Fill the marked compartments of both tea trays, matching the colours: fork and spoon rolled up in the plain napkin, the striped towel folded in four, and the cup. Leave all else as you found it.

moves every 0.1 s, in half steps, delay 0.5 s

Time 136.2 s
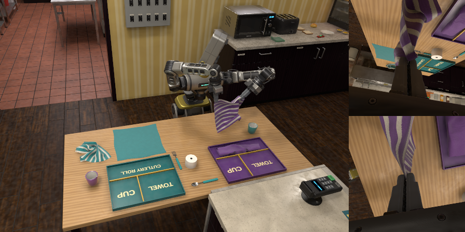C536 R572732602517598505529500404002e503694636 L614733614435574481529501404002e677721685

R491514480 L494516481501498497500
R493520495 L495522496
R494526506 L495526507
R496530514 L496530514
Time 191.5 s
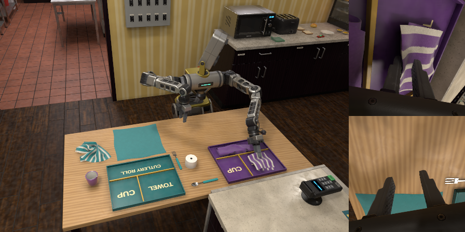C536 R523763596500600500545500411040e464714638 L640794548520572433521430431017e650741653

L496478521504498503507
L495474528503494505500
L496468534505490509511
L498462542507488512500
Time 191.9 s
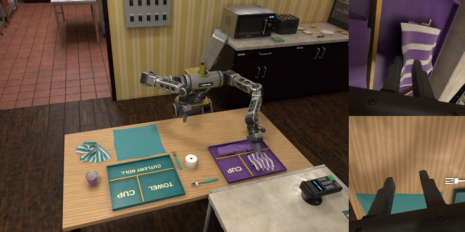C536 R523763596500600500545500411040e464714638 L639790552520572433521430431017e653737655

L497458548509486516510
L497458548510484517500
L497460548510482517507
L499468547507480517500
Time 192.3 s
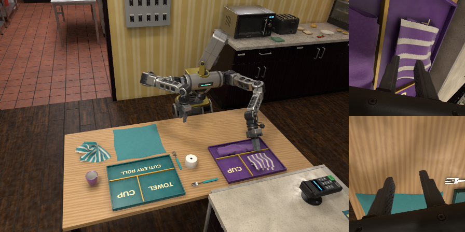C536 R523763596500600500545500411040e464714638 L638785557520573435525432431035e656732658

L500478546504478516504e518476524
L504488544503476517500
L506496543500474516503
L507504542500472516500
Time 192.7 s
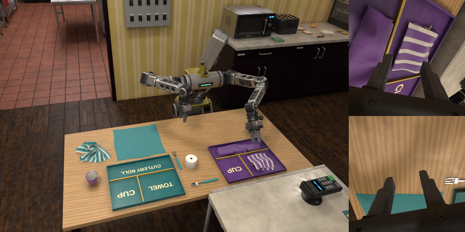C536 R523763596500600500545500411040e464714638 L637776567518579442540440431052e661727663

L506502540500472516504
L506502540500472516500
L506502540498474517504
L507504542498474517500
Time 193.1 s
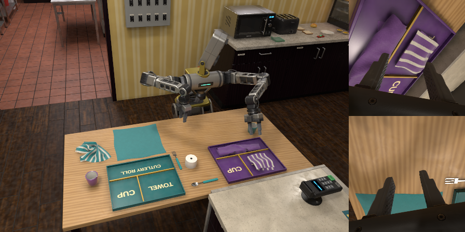C536 R523763596500600500545500411040e464714638 L638772577517583447559448438059e665723669

L507504542500472516504
L505502541501472518500e515496523
L505502541501472518503e515494526
L507504542500472516500
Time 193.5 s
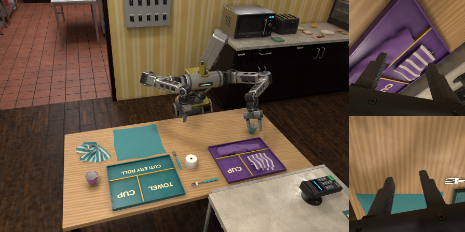C536 R523763596500600500545500411040e464714638 L639772587517585450578457455067e670723674

L507504542500472516504
L506502540500472516500
L506502540500472516504
L505502541500472516500
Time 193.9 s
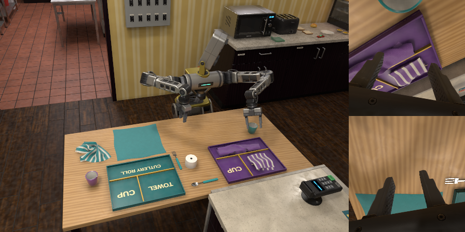C536 R523763596500600500545500411040e464714638 L640773595517586452590467471074e674722680

L505504541500472516504
L506504540500472516500
L506502540500474516500
L506502540500474516500
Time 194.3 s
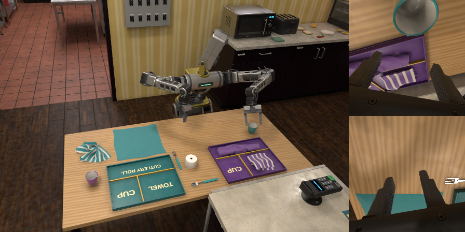C536 R523763596500600500545500411040e464714638 L642773605516588456598480494082e678723686

L504502537499476514504
L503502526499482510500e508498523
L503502517499488507500
hold
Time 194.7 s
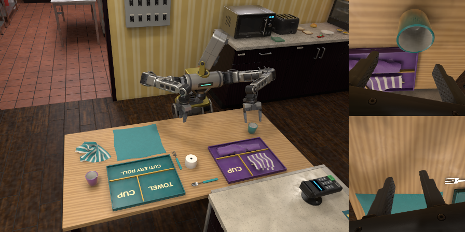C536 R523763596500600500545500411040e464714638 L643774614514590458599492514086e682725692

hold
L500500500
hold
hold
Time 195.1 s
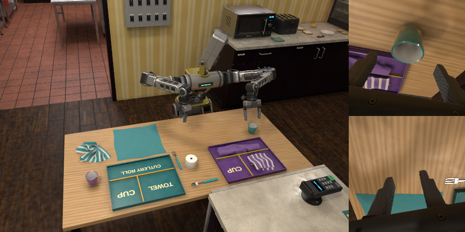C536 R523763596500600500545500411040e464714638 L644774620512590459596500529090e684726697

L501506497
L502512495
L502520492502500499500
L504528486
L505532484
L504532486
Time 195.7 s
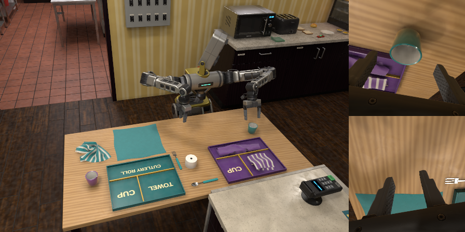C536 R523763596500600500545500411040e464714638 L644774620512590459596501529090e684726698

L503528489
L503526489
L505526488
L505524488
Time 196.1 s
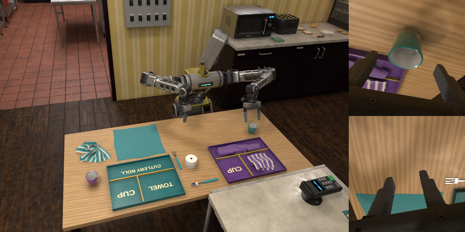C536 R523763596500600500545500411040e464714638 L645780618512591460596500529090e684728695

L503522489
L501520490
L501516493
L501510497
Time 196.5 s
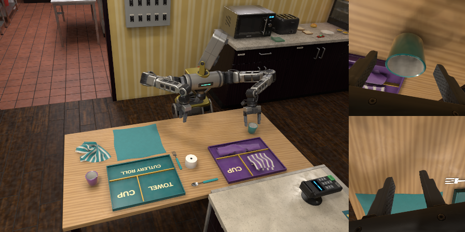C536 R523763596500600500545500411040e464714638 L645786615512591460596500529090e684730693

L502504499
hold
hold
hold
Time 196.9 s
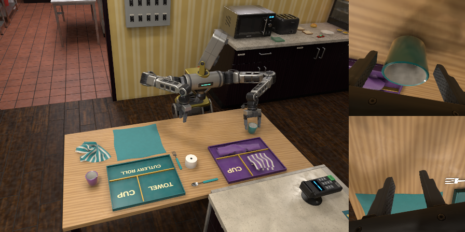C536 R523763596500600500545500411040e464714638 L646791613512591460596500529090e683732691

L500500500500500500496
hold
L500500500500500500496
hold
L500500500500500500496
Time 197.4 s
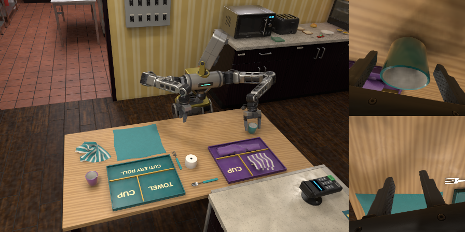C536 R523763596500600500545500411040e464714638 L646791613512591460596500529090e683732691

hold
L500500500500500500496
hold
L500500500500500500496
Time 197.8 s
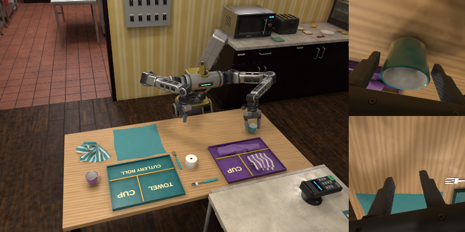C536 R523763596500600500545500411040e464714638 L646791613512591460596500529082e683732691

hold
L500500500500500500496
hold
L500500500500500500496
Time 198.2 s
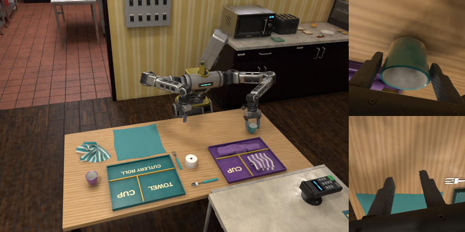C536 R523763596500600500545500411040e464714638 L646791613512591460596500529074e683732691

hold
L500500500500500500496
hold
hold
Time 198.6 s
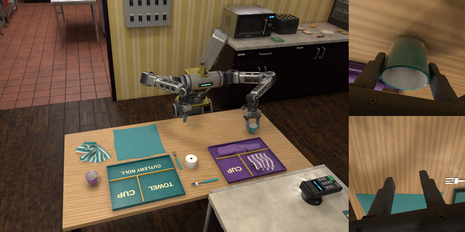C536 R523763596500600500545500411040e464714638 L646791613512591460596500529063e683732691

hold
R501498502 L500496500
R502496508 L500488500
R504494516 L499478498
R505494520 L499470498e497482502
R507492524 L498466501
R507492526 L498464501
R507492526 L498464501
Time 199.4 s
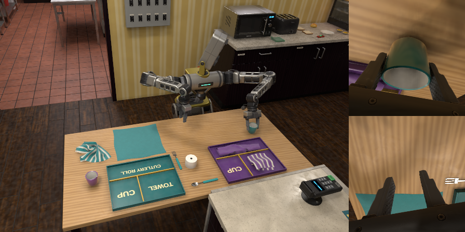C536 R523762597500600500545500411040e464714638 L646790613512591460596500529063e683732691

R506492527 L496462500
R506490527 L489460504
R507490526 L482456508
R507492526 L476454511
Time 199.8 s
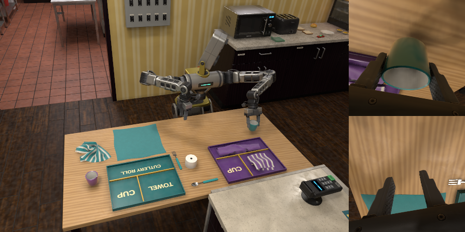C536 R524760603500600500545500411040e463713640 L646783613512591460596500529063e683729692

R507492526500502500500 L474454510
R507492524e499490510 L474454510e486472496
R506492522 L477460508
R505494518 L483470507
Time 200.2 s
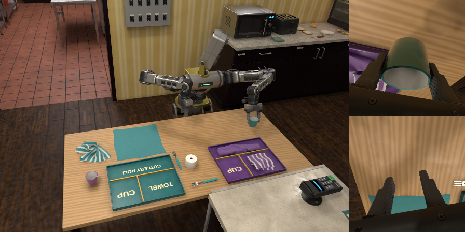C536 R526759608500600500545500411040e462713641 L644775613512591460596500529063e682725692

R504496511 L489480504
hold
hold
R500500500 L500500500
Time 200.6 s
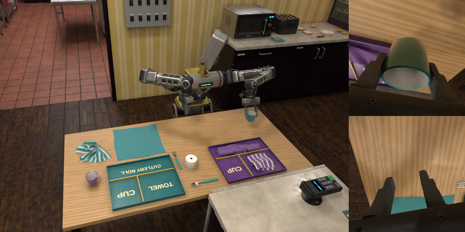C536 R527757613500600500544500410040e462711643 L638765616512591460596500529063e680720691

hold
hold
B499500496
B498500488
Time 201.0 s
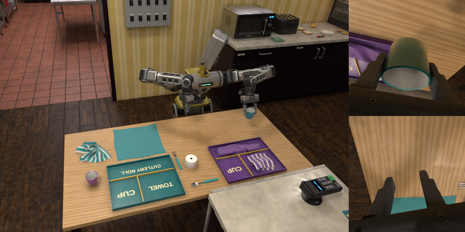C536 R528756614500600500544500410040e462711643 L637763616512591460596500529063e679719691

B497500479
R498500501 L497498499 B497500471
B496500464
B494500456
R498500501 B493500449
B492501442
B492501436
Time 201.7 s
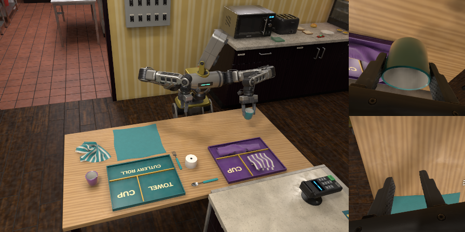C536 R523756617500600500540500408040e458711650 L632763614510591459597500524063e677719685

L500500500 B491501431
R498500501 B490500427
B490500424
L498498501 B490501421
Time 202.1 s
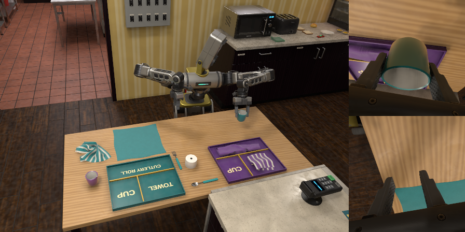C536 R509756626500600500527500404040e448711669 L616763607504591458599500511063e670719670

B489501419
B489501418
B489501418
B490501418
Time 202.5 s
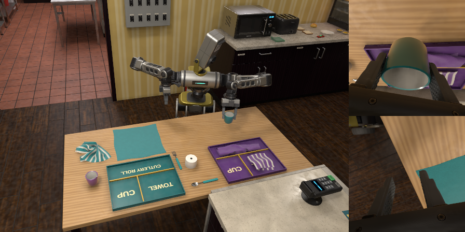C536 R487756645500600500503500400040e440711699 L587763601494591458599500486063e657719651

B490501420
B490501423
B490500427
B491500431
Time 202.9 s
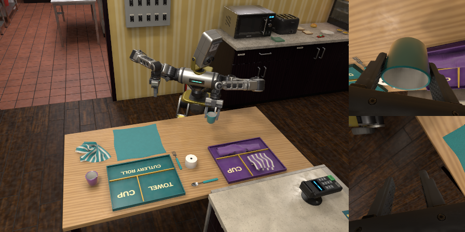C536 R472756670500600500478500402040e439711733 L558763602484591461593500462063e638719634

B492500436
B492501442
L502500499 B493501448
B494500455
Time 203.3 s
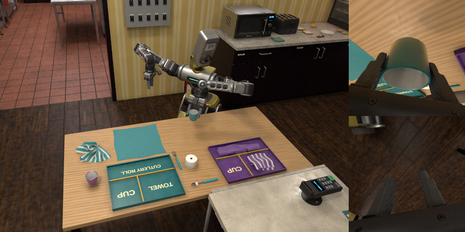C536 R463756696500600500456500410040e446711765 L531763610476591466581500442063e616719622

R501500497 B495500463
B496500471
B497500478
L502500499 B499500487
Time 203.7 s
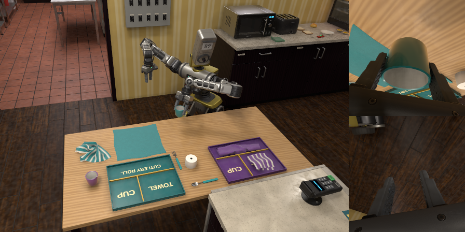C536 R461756717500600500441500420040e456711788 L512763620470591471569500428063e597719617

R499500498 L502500499 B500500493
B500500488
B500500472
R500500504 L499498503 B500500455
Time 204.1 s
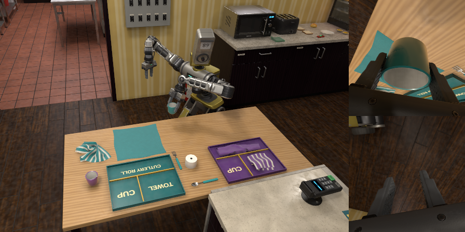C536 R461756727500600500434500425040e463711799 L503763626467591474563500422063e588719615

B500500443
L498498501 B500500439
B500500442
B500500452
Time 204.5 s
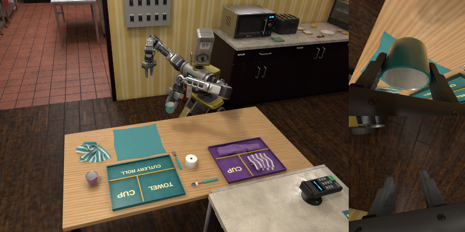C536 R461756732500600500430500429040e466711803 L498763630466591476559500419063e582719614

B500500468
B500500486
R499500498 L503500496 B504500498
B511500502
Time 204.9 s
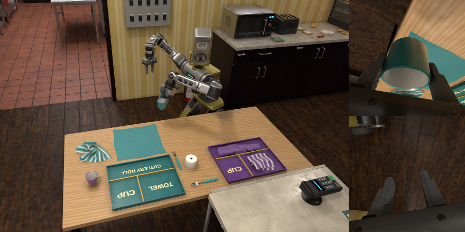C536 R462756751500600500418500442040e480711820 L480763643462591482544500410063e561719613

B519500501
B528500500
L498500501 B535500500
R499500498 B542500500
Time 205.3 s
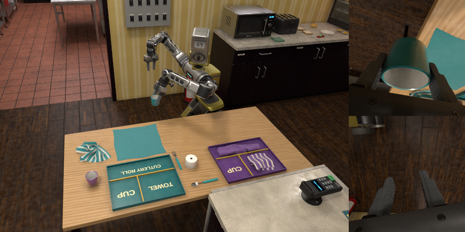C536 R463756757500600500415500447040e485711825 L475763649461591484538500407063e553719614

B548500499
B554500499
B559500500
B563500500
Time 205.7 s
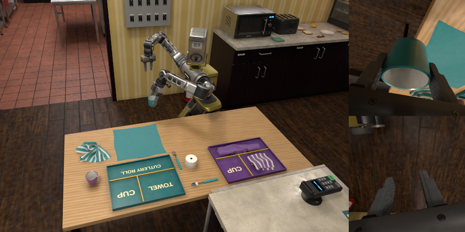C536 R454756753500600500415500447040e474711820 L467763645461591484538500408063e543719609

B566500500
B569500500
B570500500
B571500500
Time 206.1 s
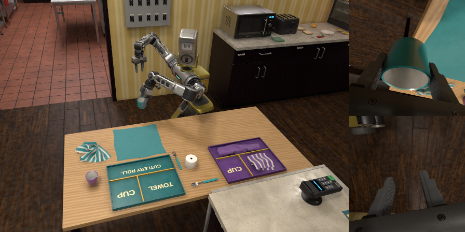C536 R434756745500600500415500447040e453711811 L446763636461591484538500408063e522719600

B570500500
B569500500
B566500500
B563500500
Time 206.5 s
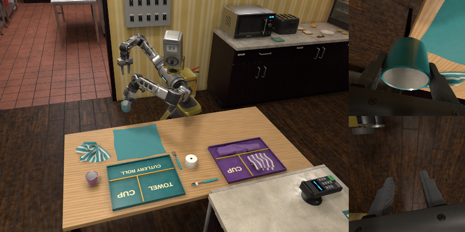C536 R407756733500600500415500447040e425711800 L419763625461591484538500408063e494719589

B559500500
B555500500
B549500500
B543500500
